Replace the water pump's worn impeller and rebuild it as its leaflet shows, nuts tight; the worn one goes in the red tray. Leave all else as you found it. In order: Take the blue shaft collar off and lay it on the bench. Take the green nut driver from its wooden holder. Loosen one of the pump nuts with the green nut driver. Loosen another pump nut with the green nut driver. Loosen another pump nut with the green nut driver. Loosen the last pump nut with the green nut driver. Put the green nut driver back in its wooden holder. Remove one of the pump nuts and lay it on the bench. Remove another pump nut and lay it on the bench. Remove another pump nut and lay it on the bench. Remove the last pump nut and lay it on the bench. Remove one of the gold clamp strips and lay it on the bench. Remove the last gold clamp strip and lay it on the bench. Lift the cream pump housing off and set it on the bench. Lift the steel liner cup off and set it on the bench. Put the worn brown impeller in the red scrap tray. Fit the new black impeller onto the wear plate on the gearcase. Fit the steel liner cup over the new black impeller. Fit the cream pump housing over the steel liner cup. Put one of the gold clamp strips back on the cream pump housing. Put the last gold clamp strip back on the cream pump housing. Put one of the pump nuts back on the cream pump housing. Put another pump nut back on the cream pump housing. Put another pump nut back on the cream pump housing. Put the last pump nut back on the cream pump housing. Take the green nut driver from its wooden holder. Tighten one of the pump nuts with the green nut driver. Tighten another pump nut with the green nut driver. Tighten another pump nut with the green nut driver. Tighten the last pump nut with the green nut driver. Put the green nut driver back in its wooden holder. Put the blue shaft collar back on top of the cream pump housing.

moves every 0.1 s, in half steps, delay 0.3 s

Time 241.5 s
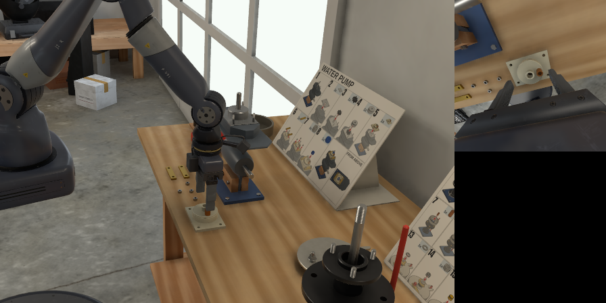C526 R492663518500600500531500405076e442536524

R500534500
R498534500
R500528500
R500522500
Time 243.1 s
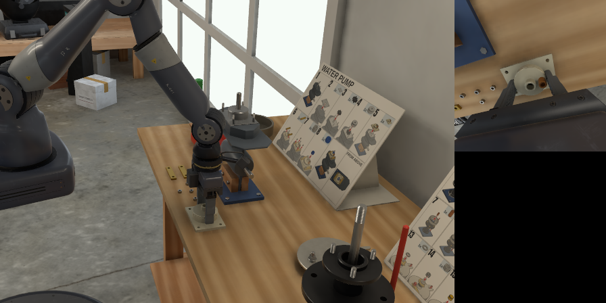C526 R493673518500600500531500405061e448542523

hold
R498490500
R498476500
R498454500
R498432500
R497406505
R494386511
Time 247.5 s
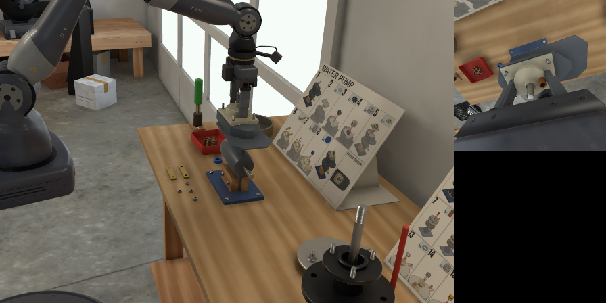C526 R511621559500600500531500405063e434530543

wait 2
R498490500
R498480500
R498474498
R498472498
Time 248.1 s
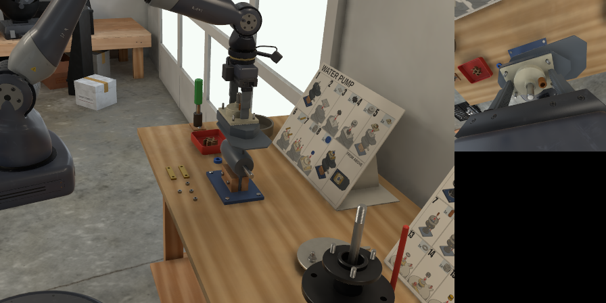C526 R511621559500600500531500405076e434530543

R498468498
R496468501
R481468505
R457470513
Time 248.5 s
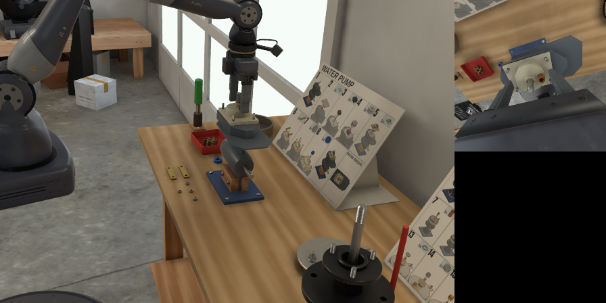C526 R511616559500600500531500405076e433529543

R429500523
R410536530500500500508
R406570531
R411590528
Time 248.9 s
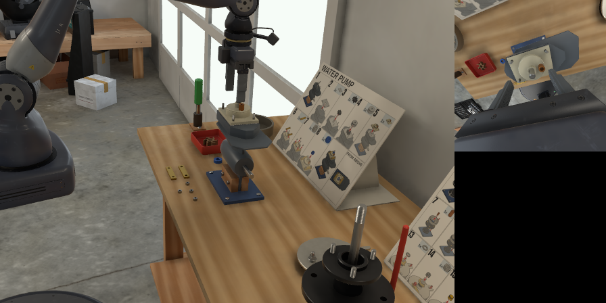C526 R506610561500600500531500405076e427525543

R421604524
R430608521
R438612520
R442614517
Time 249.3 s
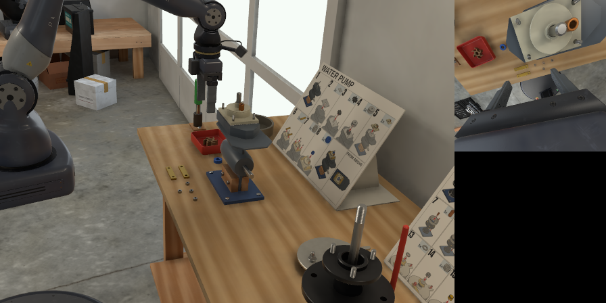C526 R487623567500600499531499405084e418520545

R448618516
R457612513
R471592509
R481570505
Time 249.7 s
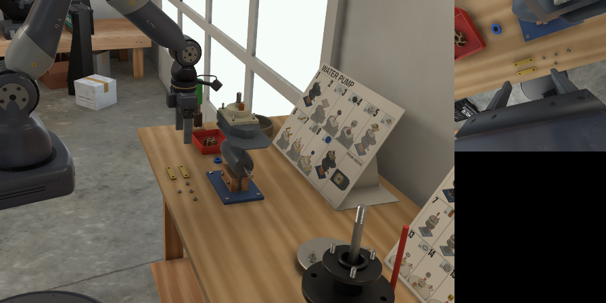C526 R473648572500600499531499405084e423524551

R490536502
hold
hold
hold
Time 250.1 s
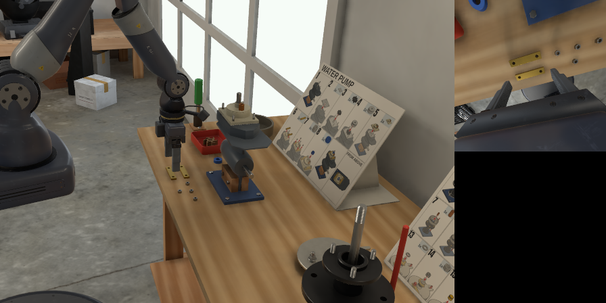C526 R467669574500600499531500405084e434534558

R498510498
R498522498
R500522500
R500514500502498498500
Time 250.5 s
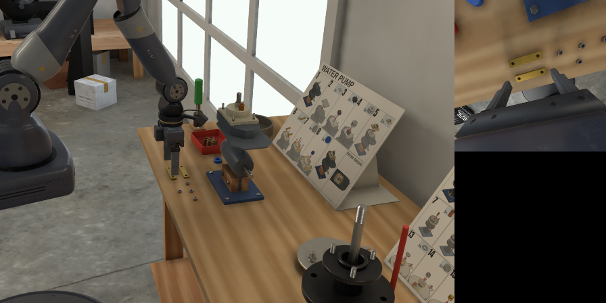C526 R466670575500600500531500405084e434534559

R498508498
R500504498500500500460
R500502500500500500460
R500500500500500500460
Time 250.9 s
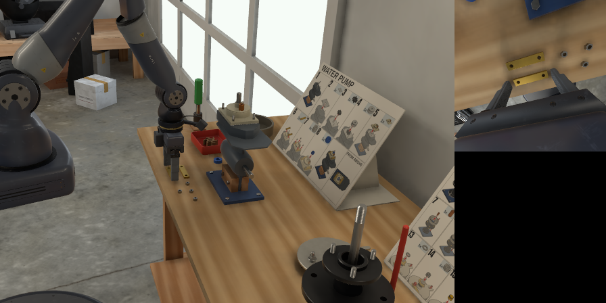C526 R466675575500600500532500405084e437537560

R498500498500500500460
R500500498500500500490
R500500498500500500490
R500500498500500500490
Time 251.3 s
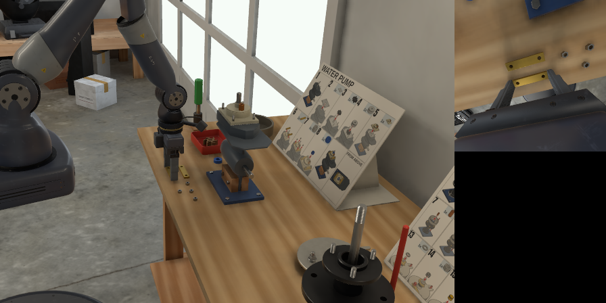C526 R466675575500600500531500405071e437538560

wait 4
R498490500
R498478498500502500500
R500458498500514500500
R504438497500526500500
R511414494500538500500
R519394489500546500500
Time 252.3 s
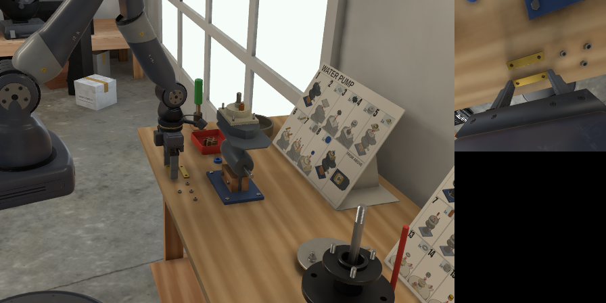C526 R466673575500600500531500405071e436536560

R526384484500550500500
R532384483500550500500
R539386480498552500500
R545392475498550500500
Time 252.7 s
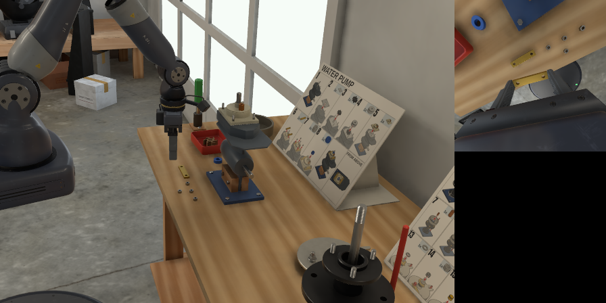C526 R468655573500600500505500400071e425526553

R552394472500550500500
R560398469500552500500
R567406463500552500500
R577414460498550500500
